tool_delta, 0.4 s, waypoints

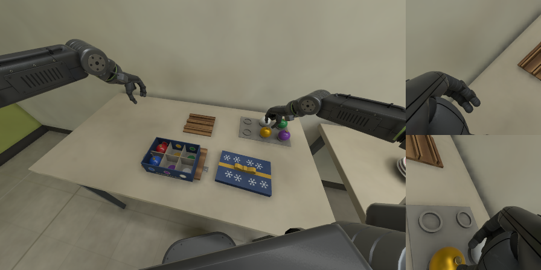R 312 437 457, -1 100 0, -43 0 90, 14, tips 12 21 105, 13 58 106, 5 36 62, -8 34 55, -18 33 50. L -255 304 468, 0 100 0, -29 0 -96, 38, tips 13 -14 104, 20 -64 105, 5 -64 105, -8 -34 56, -18 -33 50. Base. Camera 526, 0 75 66, 100 0 0

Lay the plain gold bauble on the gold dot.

R500500524500500500487t500508500i501488500m500500500r500500500l500500500 L500500500500500500501t500500500i500500500m500501500r500500501l500500500 B500500500
